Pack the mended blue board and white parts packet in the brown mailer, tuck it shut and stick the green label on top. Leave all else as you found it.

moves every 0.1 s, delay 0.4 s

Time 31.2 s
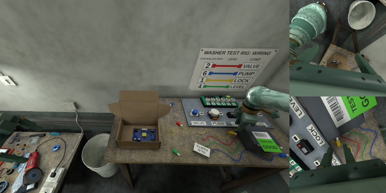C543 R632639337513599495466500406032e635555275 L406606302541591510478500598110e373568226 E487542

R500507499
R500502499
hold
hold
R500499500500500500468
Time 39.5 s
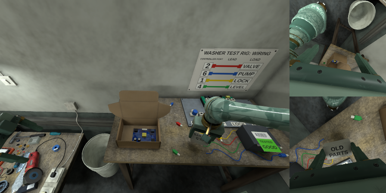C543 R571634320501600501405501532073e629563282 L406607302541591509478500598110e373568226 E487542

R480497490496482499500
R481495490496482500500
R482495490497482500500
R483493491498482500500
R483492493498482501500
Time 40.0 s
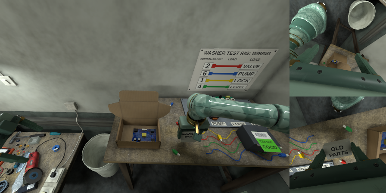C543 R558633320504600497400504497073e620568292 L406607302541591509478500598110e373568226 E487542

R483491495498482502500
R484491496499482502500
R484492498499482501500
R484492501499482501500
R484493503500482502500
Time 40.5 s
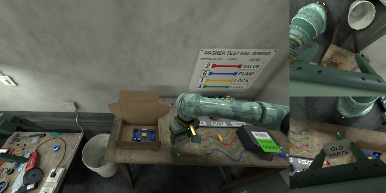C543 R547629315505600493407503463073e613570298 L406607302541591509478500598110e373568226 E487542

R483495504501483502500
R482496506501482502500
R482497508501482502500
R481498509501482502500
R481498510501482502500e481508506
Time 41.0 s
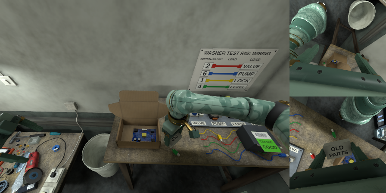C543 R538625315505600493426499433073e606571303 L406607302541591509478500598110e373568226 E487542

R480499512502482502500
R479501513502482502500
R479502514502482502500
R478502515502483502500
R478503516502483502500
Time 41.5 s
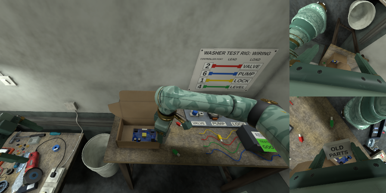C543 R528624320504600495454498411073e596574308 L406607302541591509478500598110e373568226 E487542

R480503515502483502500
R488502509502490502500
R496500503
hold
R500499500500500500500
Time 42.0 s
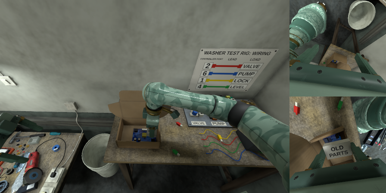C543 R516625329501600499487499401073e584578311 L406606302541591509478500598110e373568226 E487542

R500500500
R497501500
R480505502
R462509504500499500500e461509501
R453511505
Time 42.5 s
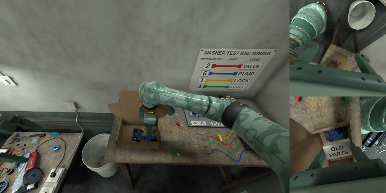C543 R513626331500600500496500400073e581579311 L406606302541591509478500598110e373568226 E487542

R453513505
R459520505
R466529504
R479537502
R492540500
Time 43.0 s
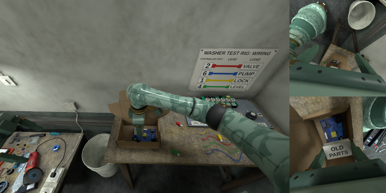C543 R499630333501600499497499400073e567582311 L406607302541591509478500598110e373568226 E487542

R499532500
R501521500501500501515
R500511500
hold
hold
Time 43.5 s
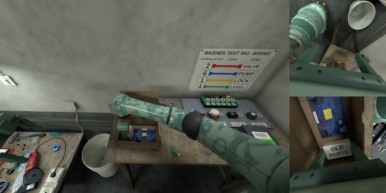C543 R484647335501600499497499400073e549587306 L406607302541591509478500598110e373568226 E487542

R501500499
hold
hold
hold
R500486500
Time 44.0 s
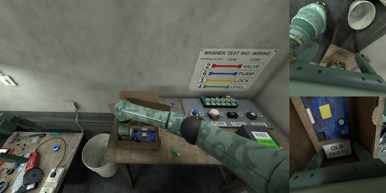C543 R484653335500600500497500400088e549589304 L406607302541591509478500598110e373568226 E487542

R501472500
R501462499
R501456497
R500456488
R500461477499499499460
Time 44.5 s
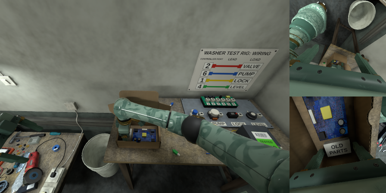C543 R484649335500600500497500400088e549589305 L406607302541591509478500598110e373568226 E487542

R500472466499499499460
R500482461499500499464
R501491473
hold
hold
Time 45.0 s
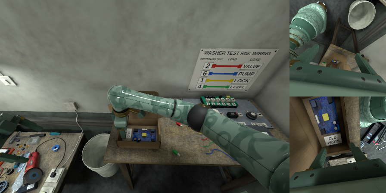C543 R484627328499600501498501400055e553581311 L406607302541591509478500598110e373568226 E487542

hold
R500499499500500500500
hold
hold
hold
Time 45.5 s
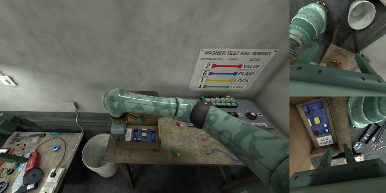C543 R484624319500600500497500400034e554579312 L406607302541591509478500598110e373568226 E487542

B499501496
B498505482
B496511465
B494516451
B493519443
B493519442
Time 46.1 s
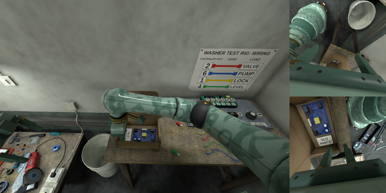C543 R484624319500600500497500400034e554579312 L406607302541591509478500598110e373568226 E487542

B494516449
B496512463
B498506481
hold
hold
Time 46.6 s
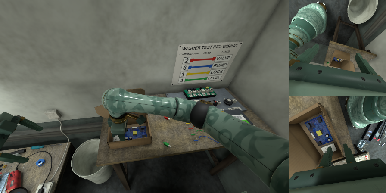C543 R484624319500600500497500400034e555579312 L406607302541591509478500598110e373568226 E487542

hold
hold
R515490512500498503500 L512500512501500497460
R530480525499495506500 L525499525501500494460
R536476530499495508500 L530499531501500493460
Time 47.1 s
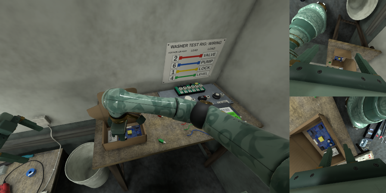C543 R484624319500600500497500400034e554579312 L406606302541591509478500598110e373568226 E487542

R535476529499495508500 L529499531502500493500
R534477528499495507500e534495499 L528499529503500493500
R534477528499495507500e531495498 L527499529503500493500
R534477528499495507500e529493498 L525500531502500493460
R532478530500494507500e524493498 L522502533502499492464
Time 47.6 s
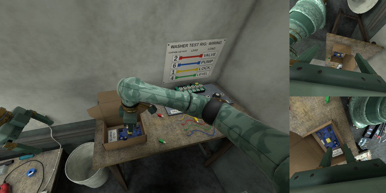C543 R494617328492600499503499400034e567577314 L414606311548587510478501598110e376573235 E487542

R523484536500494508500e510496499 L514506535502499492500
R511493542499494508500e494500501 L507508537503500493500
R495504545499494508500 L502510538503500493500
R484512541500495507500 L500511535502499493500
R487510524 L499506521
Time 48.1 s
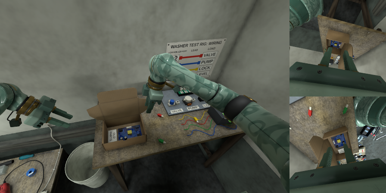C543 R513604343479598496514499401034e584573313 L429606328560579513479501598034e386580251 E487542

R495503507501500501500 L499501506
hold
L500499499501500500500
hold
hold
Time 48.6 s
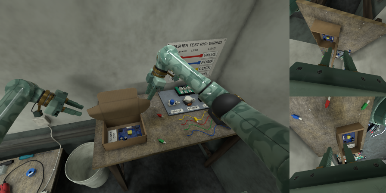C543 R512606364467594491523499403034e574573314 L431611346569571514479501598034e399580265 E487542

R497515496 L516512501
R495529493500501500500 L531524503500499500500
R494529494 L530525504
R494519497 L521518504
R496510498 L511510501
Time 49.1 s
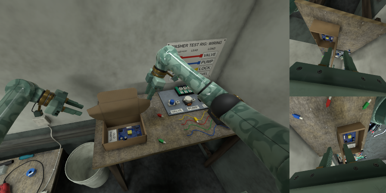C543 R512606364467594492523500403034e574574314 L431611346569571515479500598034e398580266 E487542

R499503499 L503503500
hold
R500499500500500500466 L500499500500500500466
hold
hold
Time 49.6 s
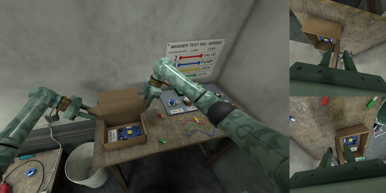C543 R509618362467594492522500403034e572580312 L443622348569571515478500598034e405586267 E487542

hold
hold
hold
hold
hold
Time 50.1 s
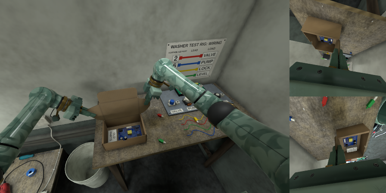C543 R509618362467594492522500402002e572580312 L443622348569571515478500598002e405586267 E487542

R501498499
hold
L500500499
R500499499
hold
R500499499500502500500 L500500499500499501500
R501499497500508500500 L501500497500492501500
R501499495500515500500 L502500494500485501500
R501499493500518500500 L503500492500482500500
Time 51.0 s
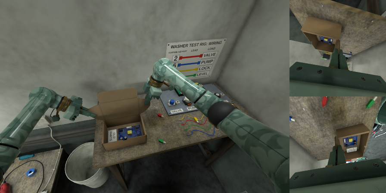C543 R509618362467594492522500403002e572580312 L443622348569570516478500598002e405587267 E487542

R501499493499519500500 L503500493500481500500
R500499494499519500500e508508494 L504501494500481500500
R500500494499519500500 L504501494500481501500
R499500494499519500500 L504501494500482501500e499511481
R499499494499519500500 L505501494500482500500e502511483
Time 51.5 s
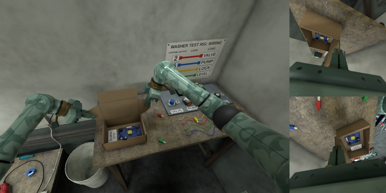C543 R509618360466594501499500400002e576582310 L444622346564570531456500590002e401591259 E487542

R498499494499519500500 L505501495500481500500e503511485
R498500495499519500500 L505502495500481501500e506511488
R498500495498519500500 L506502496500482501500
R497500495498519500500 L506502496499482501500
R497500495498519500500 L507502496500482501500
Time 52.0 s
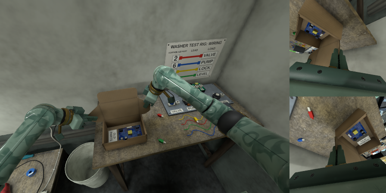C543 R509618357468594513464501407002e580585307 L446622343549570552427500568002e399597247 E487542

R497500494499519500500 L507502496500482501500
R496500494500519500500 L507503497501482501500
R496500494500518501500 L508503497502483501500
R496501493501518501500 L508503497503483501500
R496501493502518502500 L509504497504483501500
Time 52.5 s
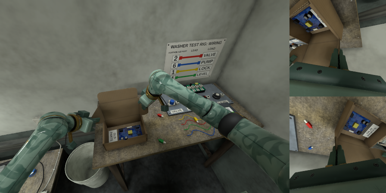C543 R507618354475594525432501426002e580587306 L449622341526570566407500537002e404604242 E487542

R496502492503517503500e493510494 L509505497506483501500
R496503491505517504500 L509506496507484501500
R497503491506516505500 L509506496509486501500
R497504491508514505500 L508507495510487501500
R497506490510512506500 L507509494512488501500
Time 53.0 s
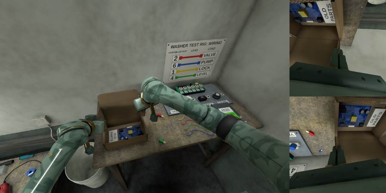C543 R505619351484590540409503458002e577590304 L453622339498564577400499498002e422614238 E487542

R498507489513509507500 L506511494514491501500
R500509489515504506500 L504512493515496503500
R502510490517500504500 L502513492515500505500
R503510491517496503500 L501514493515504506500
R503510492516495501500e520499493 L500513493513505507500e483497490
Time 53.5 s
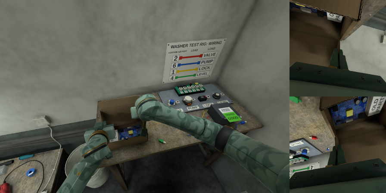C543 R504621347489580558402500482002e576597299 L456625337478547585403502474002e432618231 E487542

R501506494509496500500 L501510495507503505500e490498495
R500502498503498500500
hold
L501504499498501500500
hold
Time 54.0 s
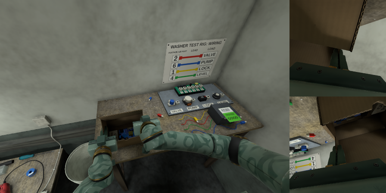C543 R505627342483558580402500479002e585601292 L456629334478517596403501478002e426618222 E487542

hold
R499499499499499500524
hold
hold
hold
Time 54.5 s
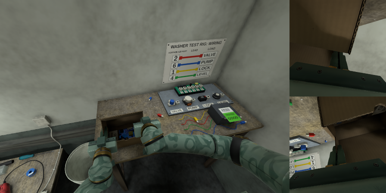C543 R505627342482557580402500478002e586601292 L456630333478516596402500478002e426618222 E487542

R501498498
R505486483
R510473470
R510473474501495497500
R507479487501489494474e515489506
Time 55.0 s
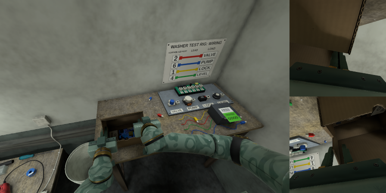C543 R505626341482557580403500478026e586600292 L456630333479515596402500478002e426618222 E487542

R506483496501486492500e518480514
R506485499502484491500
R505485500502483491500
R505485501501483491500
R506485502501484492500
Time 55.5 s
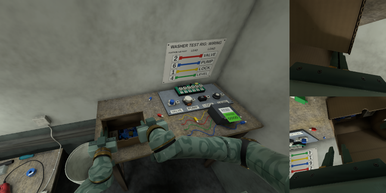C543 R508615331476558578406505467008e590600290 L456630333479515596402500478002e426618222 E487542

R506485502501484492500
R504486503501484491500
R502486504501483492500
R500487505501483492500
R498488506502484492500
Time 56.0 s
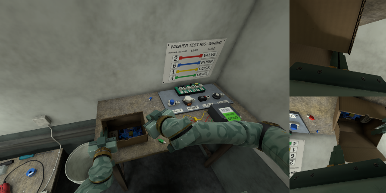C543 R512607331463561570423521440000e602587296 L456630333479515596402500478002e426618222 E487542

R496489507502484491500
R494490507501484491500
R492491508501483492500
R490492509501483492500
R489493509501484492500
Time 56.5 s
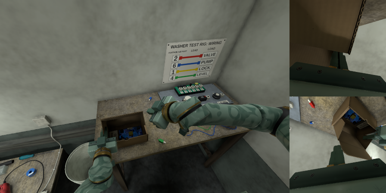C543 R512600334453567558450534420000e608574300 L456630333478515596402500478002e426618222 E487542

R489494509501484492500
R489495507502484491500
R486496503502484492500
R473499498501486493500
R458502493501489494500
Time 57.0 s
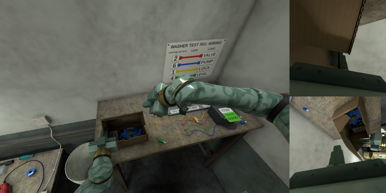C543 R507595339449574543483540410000e606566306 L456630333478515596402500478002e426618222 E487542

R450505488501490495500
R453507484501491496500
R474510481503495498500
R495512481505499500500
R504513484510501503500 L501504500
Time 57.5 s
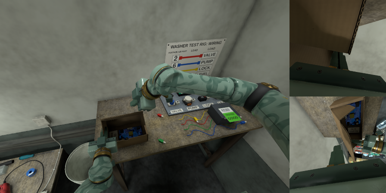C543 R491595339449581531513542410000e592562314 L456630333478515596402500478002e426618222 E487542

R504513488516501504500
R503514491518500504500
R502515493517500504500
R501516496517500505500
R501518498518500505500e505524486
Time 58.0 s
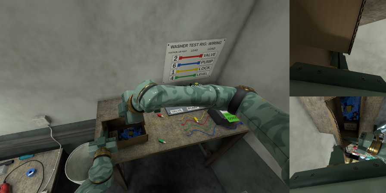C543 R483602329448575541518556419000e582569315 L456630333478515596402500478002e426618222 E487542

R501518500518501504500
R501517502517501504500
R500517504517501504500
R500517506517501504500
R499517509517500503500
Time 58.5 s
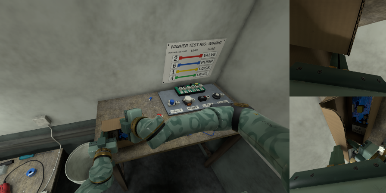C543 R483608327442555561513580441000e584580310 L457630333479515596402500478002e426618222 E487542

R499515511516500503500 L500501500
R500510507510501502500e497504497
Re498500500
hold
hold
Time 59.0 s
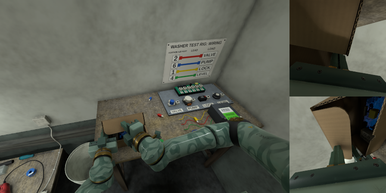C543 R482615330439526575506596471000e585590302 L457630333478516596403500478002e426618222 E487542

R506499498493498497500
R510495495488497496500
R509491494487498496500
R505490494487499497500 L500501500499501499522
R502494496492500498500
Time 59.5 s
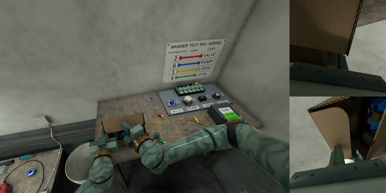C543 R482617330439522576505597476000e584591302 L457631333478516596403499478002e426618222 E487542

R500498499
L500500500
L501499496500500500500
R500501499 L502494478
R500502499 L503490462499501501500
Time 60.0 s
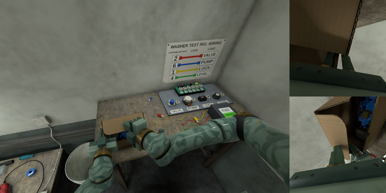C543 R485613327439539568511590458000e589585304 L457631333478517596402500478024e426618222 E487542

R501503498 L498491469495507503500
R501503498 L492493484492512505500e461486493
R500503500 L487493494490514506500e453480503
L483492498490515506476e452475508
L483492500490515506500e453471512
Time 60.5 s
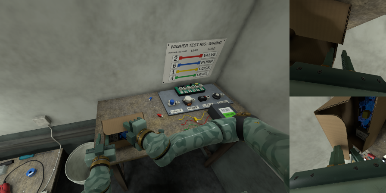C543 R485613327439539568511590458000e589586304 L457628323481519596402499481024e424618214 E487542

L485493503490515506500e457469516
L488495506490515506500e462467520
L491496509489514506500e467466524
L493496512489514506500
L494496514490515506500
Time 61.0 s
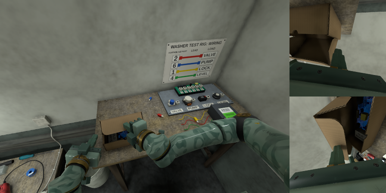C543 R486614327439539568511590458000e589586304 L450624320504536593401486510000e400606215 E487542

L496497517490515506500
L498498519489515506500
L498498519489515506500
L498497519489514505500
L498497518489514505500
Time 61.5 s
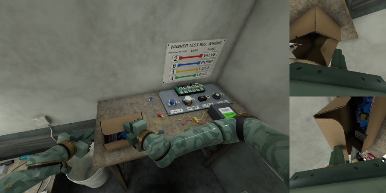C543 R486614327439539568511590458000e589586304 L446623326523554581411479540000e384589228 E487542

L499497518489515506500
L499497518489515506500
L499497517489515506500
L501497515489515506500
L506498514490515505500
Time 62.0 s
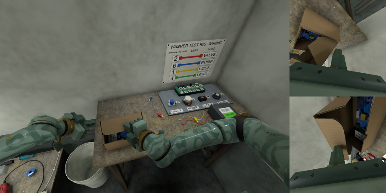C543 R486614327439539568511590458000e589586304 L446622337536572560428480567000e381575246 E487542

L517500516490514505500
L529501518491512505500
L541503517492511505500
L549505514493510505500
L552506512494509505500
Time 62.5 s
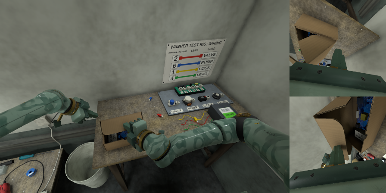C543 R486614327439539568511590458000e589586304 L447621346541585533453488587000e388567263 E487542

L549505511494509504500
L530503506
L510500502500501501500
hold
L499500499
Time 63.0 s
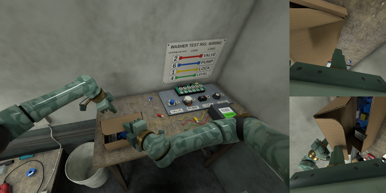C543 R486614326439539568511590458000e589586304 L472624354537592512473499596000e412566283 E487542

L500501499
L498505495
L497508490
L499508490
R500498499 L501505493
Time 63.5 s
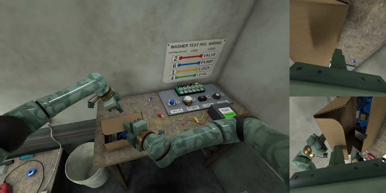C543 R486614327439539568511590458000e589586304 L477624355536593509475500597000e421565287 E487542

R501492496500499500500 L501502496
R501485494
R497486500500499500500
R493492507
R494500508
